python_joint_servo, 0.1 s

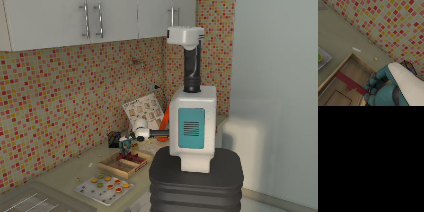R joints -12 42 107 16 -58 41, 415 -450 104, 6 -2 -100, 92 -37 7, 0, tips 15 40 124, 24 54 125, 6 54 125, -10 42 56, -22 42 51. Torso joints 438. Base. Camera -67 1010 860, 17 -94 -29, -98 -17 -2
arm.servo_j([-0.207, 0.735, 1.872, 0.275, -1.010, 0.710])
arm.gripper.move(0.000)
arm.move_thumb(0.015, 0.040, 0.124)
arm.move_index(0.024, 0.054, 0.125)
arm.move_middle(0.006, 0.054, 0.125)
arm.move_ring(-0.010, 0.042, 0.056)
arm.move_little(-0.022, 0.042, 0.051)
torso.move(0.438)
base.move(0.000, 0.000, 0.000)

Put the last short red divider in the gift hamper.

arm.servo_j([-0.399, 0.958, 1.878, 0.325, -0.834, 0.909])
arm.move_thumb(0.016, 0.050, 0.121)
arm.move_index(0.022, 0.049, 0.123)
arm.move_middle(0.006, 0.048, 0.122)
